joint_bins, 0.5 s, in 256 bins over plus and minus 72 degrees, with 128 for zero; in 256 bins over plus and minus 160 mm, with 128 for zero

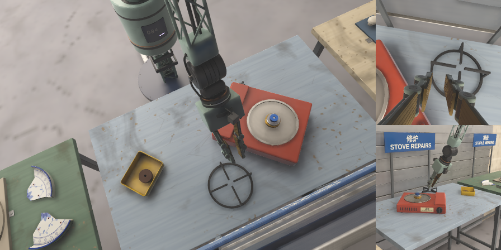R joints -2 44 111 -3 -7 4, 928 41 121, 53 3 -85, 4 -100 -1, 28. Torso joints 149. Camera 1117 -104 943, -41 4 -91, 40 91 -14

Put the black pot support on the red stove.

133 134 134 130 101 125 40 128
